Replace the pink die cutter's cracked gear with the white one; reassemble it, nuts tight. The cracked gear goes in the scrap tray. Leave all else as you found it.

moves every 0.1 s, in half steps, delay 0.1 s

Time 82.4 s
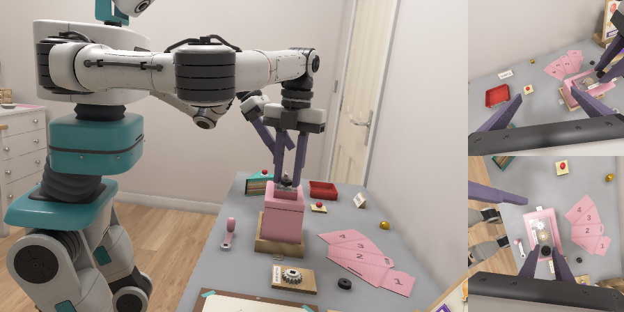C514 R535561441500600500588500453033e490503380 L541553486560577476463500407128e478542562

hold
hold
R500500500
R500500500500492500500
R500500500500456500500
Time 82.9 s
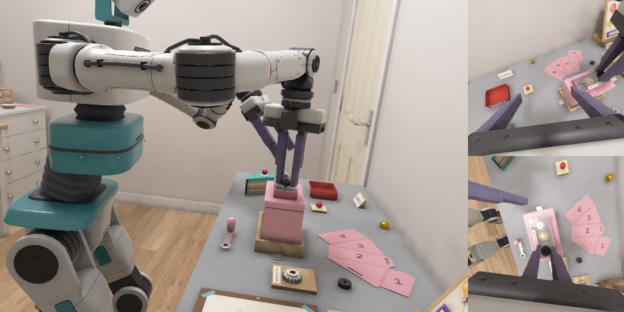C514 R535561441500600500589500454024e490503380 L541554486560577476463500407128e477542562

R500500500500416500500
R500500500500398500500
R500498500500396500500
R500498500500396500500
R500498500500394500500
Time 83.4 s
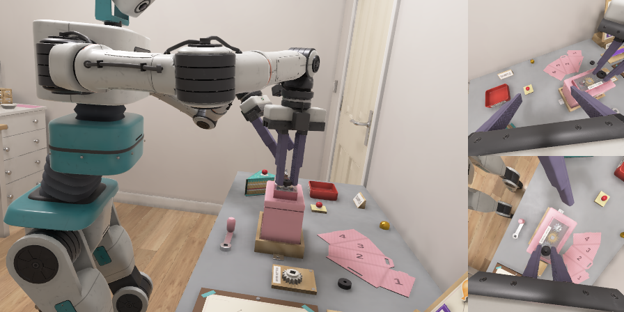C514 R535561441500600500590500543024e490503380 L541554486560577476463500407128e477542562

R500498500500394500500
R500498500500396500500
R500498500500396500500
R500498500500394500500
R502496500500394500500
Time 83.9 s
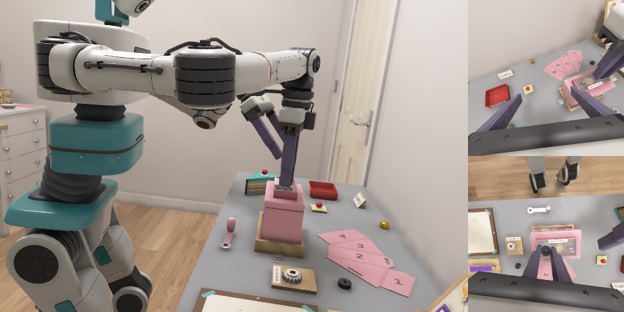C514 R535561441500600500522500598024e490504380 L541554486560577476463500407128e477542562

R500496500500396500500
R500500500500396498500
R500502500500402498500e500492500
R500500500500440500500
R500500500500480500500
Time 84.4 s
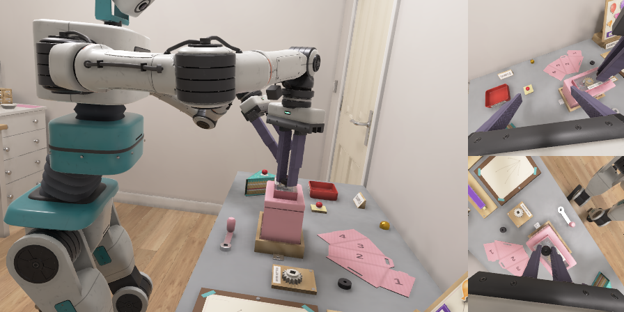C514 R535561441500600500434500575024e491503380 L541553486560577476463500407128e477542562

R500500500
hold
R500498500
R500486500
R500474498500502500500
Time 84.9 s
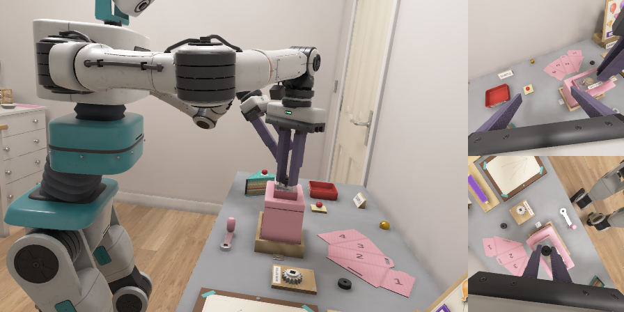C514 R535560441500600500431500573024e491503380 L541554486560577476463500407128e477542562

R493466493500516500500
R486468486500532500500
R478480475500554500500
R473498467500572500500
R469512464500580502500
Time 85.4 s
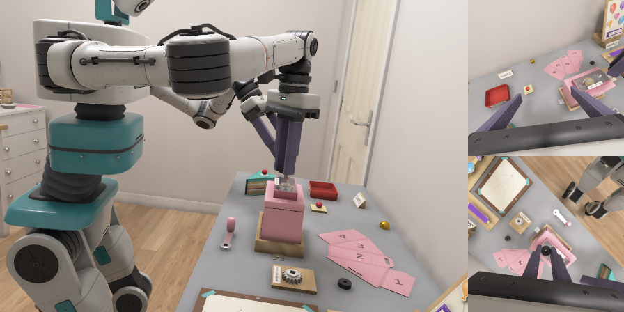C514 R531553436501600500458500591024e489500377 L541554486560577476463500407128e477542562

R469520462500582502500
R469526464500582502500
R469528464500582502500
R469530464500582500500
R469532464500582500500
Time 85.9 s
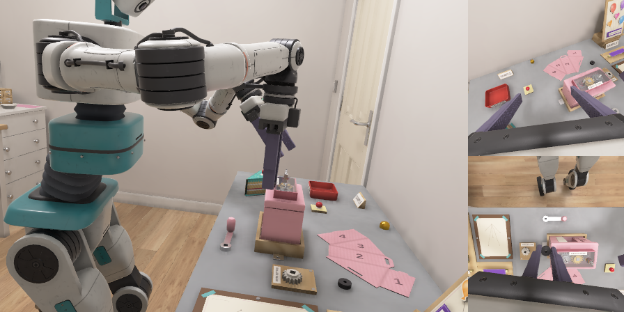C514 R522561425500600500542500591024e479504364 L541554486560577476463500407128e477542562

R469536464500580502500
R469536464500580502500e463504465
R469538464500580500500e459506465
R469538464500580500500e462512471 L500498498
R469540464500580502500 L499492492500498500500
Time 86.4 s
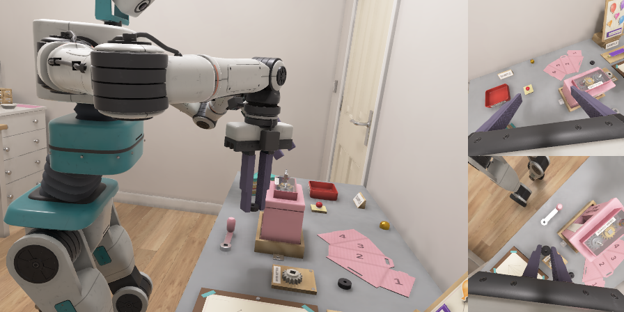C514 R513571415500600500593500536024e468507354 L541553486560577476463500407128e477542562

R471542463500578500500 L497486480502496500500e516482484
R471546463500578500500 L492484457502492500500e530462470
R471548465500576500500 L489486433500488500500e538448453
R472548469500570500500 L486490413500484502500e542438434
R476548471500564500500 L485494401500480502500e541426416
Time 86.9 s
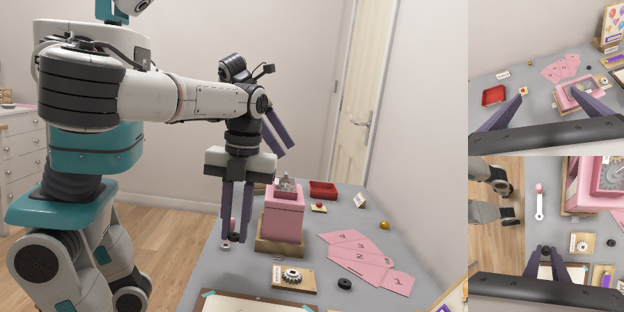C514 R505584405500600500594500465024e457510348 L539550472561577482472500404128e486530551

R483548478500548500500 L485498403500482500500e531426415
R488548485500530500500 L486504411500484498500e519432415
R495546493500516500500 L489508429498486500500e507460429
R500540498 L491510447498490500500e501474443
R500528502 L494512467498494500500e500480468
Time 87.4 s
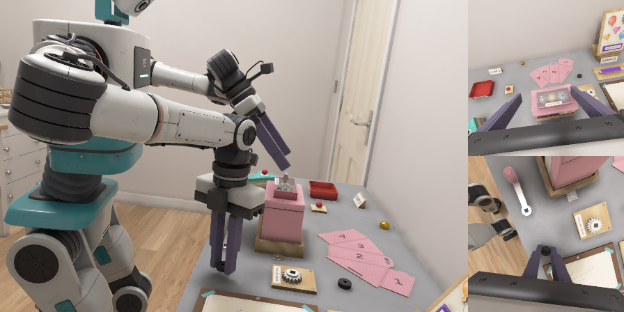C514 R503597402500600500581500441024e454513346 L535551450564577492487500401128e490515529

R500518502500498500512 L496512482e500488484
R500508500 L499508492
hold
L500500500500500500500
R500500500
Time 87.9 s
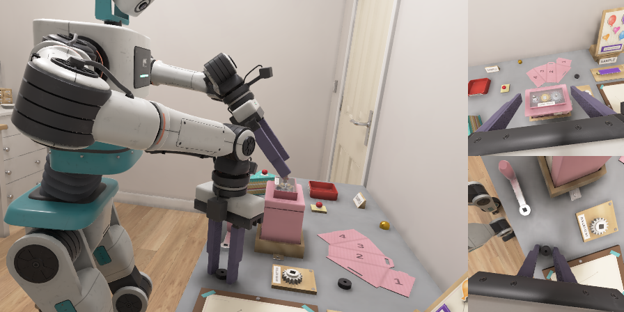C514 R503599402500600500581500442036e455513347 L535553448564577492488500401128e490514527

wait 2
R500488500 L506508499
R500474500 L512518500
R506452501502500498500 L514532500
R514436502507500495500 L512542500
R534434501517500488500 L508540499
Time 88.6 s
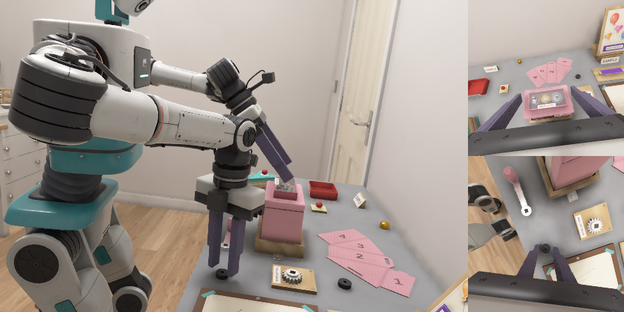C514 R504591402501600501581500442036e452511345 L537558448564577492488500401128e490517527

R555444503526500482528 L502532500
R569460505532500480500 L500526498
R573472506533498477500 L500518500
R573482506533498475500 L500508500
R573490504533500475500
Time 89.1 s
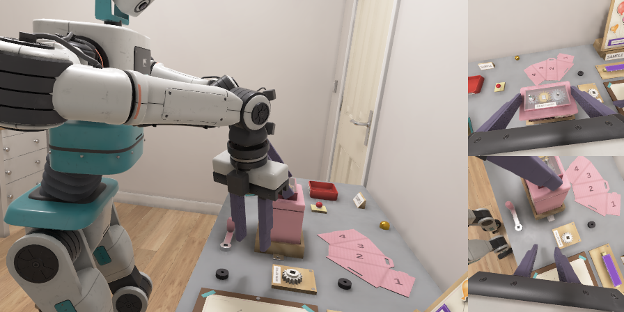C514 R520579403518594528582501443063e445509343 L538566448564577492488500401128e489520527

R569500503531500476500
R561508500527500478500
R546514500522500483500 L500500500
R534520501517500488500
R520520501509500493500
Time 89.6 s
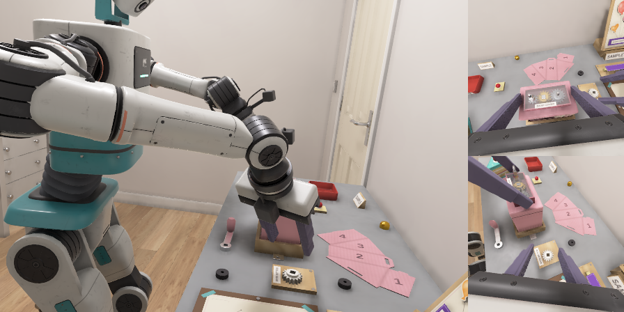C514 R536580404535579551582500443064e445511343 L538565447564577492488500401128e489520527

R508518501503500496500 L500500500500500500460
R502510500 L500500500500500500460
L500500500500500500460
hold
L500500500500500500460
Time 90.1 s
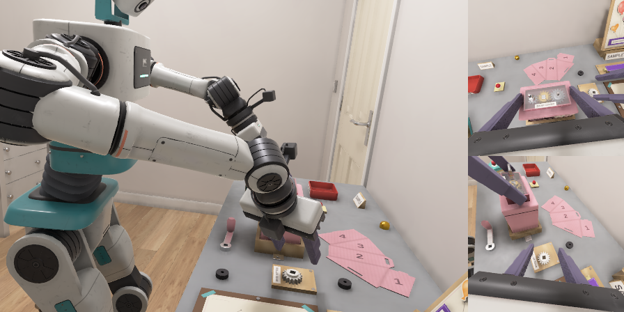C514 R538584404537576553582500443064e445512343 L538566447564577492488500401111e489520527

L500500500500500500490
L500500500500500500490
L500500500500500500490
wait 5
R498514500500498500494 L500490500
R498530500500496500500 L500478500
R498542500 L500468500
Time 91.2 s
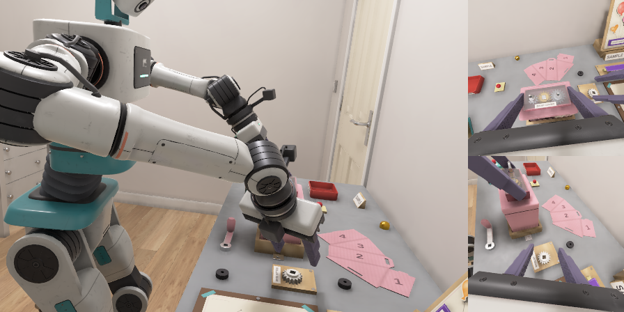C514 R538587404536577553583500444064e446513343 L538563447564577492488500401110e490519527

R500544500500498500500 L500460500
R500536500 L498446500
R500526500500500500460e508500503 L497432506500502500500
R500514498500500500460 L488432528500512502500
R500502500500500500462 L479442551502520502500
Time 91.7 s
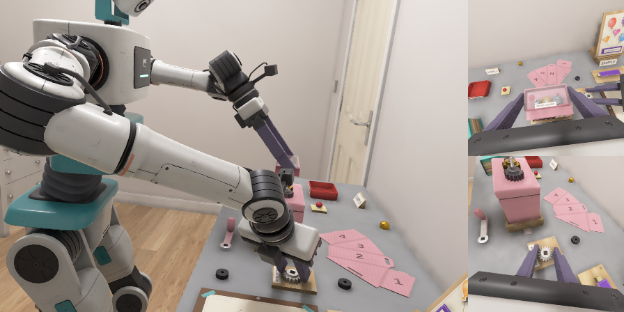C514 R538595404535576554584500445038e448515344 L537549449563577491486500401110e491513528

L473468568500528502500
L468496579501532504500
L466526581500532502500
L468546577500530502500
L471568568500528500500
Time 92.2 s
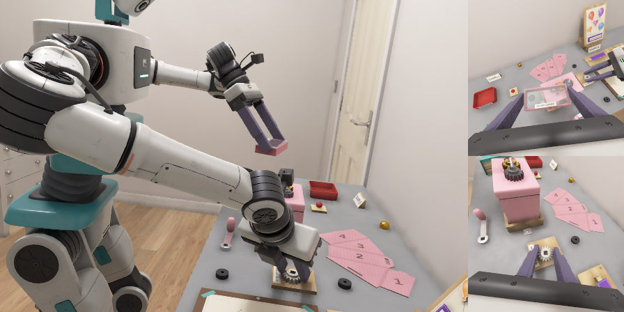C514 R538595404535576554584500445037e448515344 L529547468558577474459500409110e489514555

L474582560500524500500
L478594549500520500500
L483602539500516498500
L487608526500510498500
L492606517500506500500e463544525
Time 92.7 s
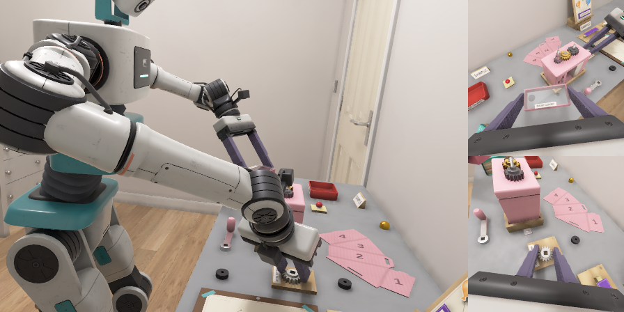C514 R538595404535576554584500445037e448515344 L522575483552577462441500419110e472531581

L497594510e473536512
L499578504500502500500e480532503
L500558500
L500540500
L500526500
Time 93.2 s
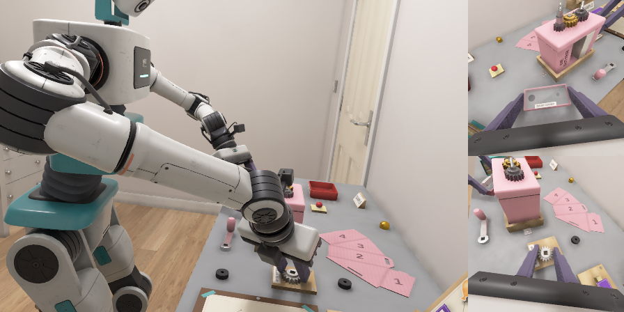C514 R538595404535576554584500445037e448515344 L522594484551577461440500420110e467539582

L500518500500500500518
hold
L500502500
hold
hold
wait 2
